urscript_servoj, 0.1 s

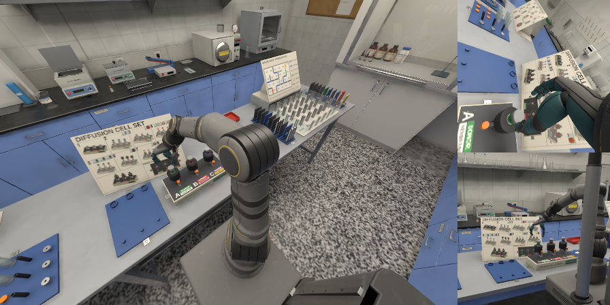R joints 43 11 43 109 30 40 -65, 487 67 199, 0 0 -100, 71 70 0, 61, tips 13 3 105, 18 76 106, 3 77 105. Torso joints 575. Base. Camera 2 110 697, 54 -42 -73, -61 -79 0
servoj([0.7470, 0.1901, 0.7581, 1.9086, 0.5162, 0.6968, -1.1419])
rq_move(63)
set_thumb([0.013, 0.003, 0.105])
set_index([0.018, 0.076, 0.106])
set_middle([0.003, 0.077, 0.105])
set_torso([0.575])
set_base([0.000, 0.000, 0.0000])

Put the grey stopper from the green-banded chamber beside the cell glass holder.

servoj([0.7604, 0.2095, 0.7541, 1.9295, 0.5262, 0.6720, -1.1818])
rq_move(82)
set_thumb([0.013, 0.007, 0.105])
set_index([0.018, 0.073, 0.105])
set_middle([0.003, 0.073, 0.105])
